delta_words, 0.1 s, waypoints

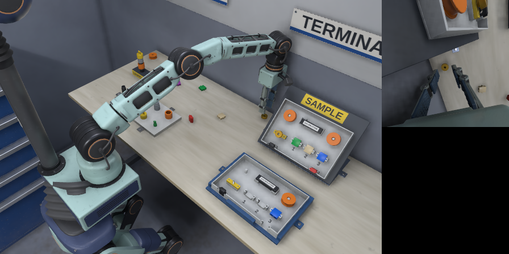R 295 835 989, 0 100 -1, -71 -1 -71, 41. Base. Camera 905, -1 69 72, 100 1 0

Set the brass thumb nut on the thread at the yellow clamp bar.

R right 2 down 10 away 1 tipaway 0 B500500500
